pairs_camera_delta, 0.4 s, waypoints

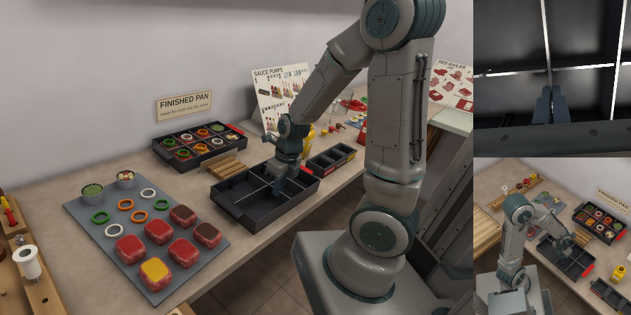R 126 103 879, -12 84 53, 72 -30 63, 2. Base. Camera 578, 12 -84 -53

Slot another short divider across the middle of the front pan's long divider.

position x=+0 y=+1 z=+1 rotation rx=+0.1 ry=+0.0 rz=+0.1 grip=+10 | base forward=+0 left=+0 turn_left=+0.0
